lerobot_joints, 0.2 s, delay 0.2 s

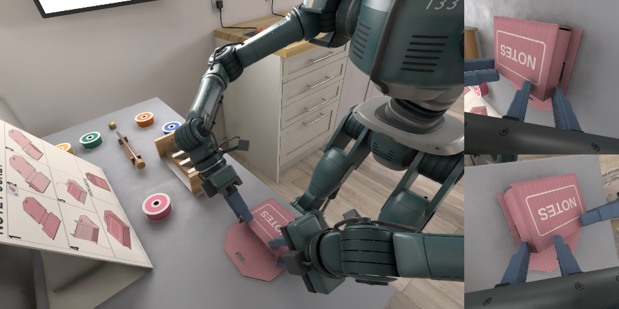R joints 66 28 -80 76 -75 65 -141, 493 -26 826, -16 59 -79, 7 80 59, 36. L joints 80 44 -105 95 -70 35 -149, 485 91 821, 11 -63 -77, 9 78 -62, 32. Torso joints 367. Camera 677 289 1293, -38 -68 -63, -84 54 -9
{"right_j1.pos": 65.9, "right_j2.pos": 27.7, "right_j3.pos": -79.7, "right_j4.pos": 75.8, "right_j5.pos": -75.5, "right_j6.pos": 65.4, "right_j7.pos": -141.3, "right_grip.pos": 33, "left_j1.pos": 79.5, "left_j2.pos": 44.4, "left_j3.pos": -105.3, "left_j4.pos": 94.6, "left_j5.pos": -70.1, "left_j6.pos": 35.4, "left_j7.pos": -149.1, "left_grip.pos": 29, "t1.pos": 367.4}

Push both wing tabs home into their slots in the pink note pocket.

{"right_j1.pos": 65.9, "right_j2.pos": 27.2, "right_j3.pos": -79.8, "right_j4.pos": 75.4, "right_j5.pos": -75.6, "right_j6.pos": 65.2, "right_j7.pos": -141.2, "right_grip.pos": 33, "left_j1.pos": 87.0, "left_j2.pos": 40.3, "left_j3.pos": -111.9, "left_j4.pos": 96.2, "left_j5.pos": -78.3, "left_j6.pos": 38.3, "left_j7.pos": -136.8, "left_grip.pos": 29, "t1.pos": 368.0}
